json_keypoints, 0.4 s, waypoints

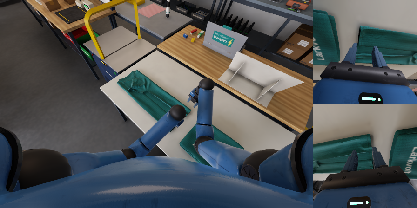R 528 -254 141, 8 8 -99, -69 -72 -11, 45. L 384 -107 141, 17 -2 -98, 69 72 11, 45. Base. Head 0 60. Camera 97 0 871, 50 0 -87, 0 -100 0
{"right": {"points": [519.0, -263.2, 260.5, 550.3, -230.9, 144.7, 505.8, -277.2, 137.8]}, "left": {"points": [363.6, -104.2, 259.0, 406.6, -83.5, 144.2, 361.8, -130.0, 137.4]}, "base": [0.0, 0.0, 0.000], "head": [0.002, 1.046]}

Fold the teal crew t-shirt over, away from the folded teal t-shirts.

{"right": {"points": [518.9, -262.9, 159.9, 550.1, -230.6, 44.1, 505.6, -276.8, 37.2]}, "left": {"points": [364.3, -103.8, 158.9, 407.2, -83.1, 44.1, 362.4, -129.6, 37.3]}, "base": [0.0, 0.1, 0.000]}
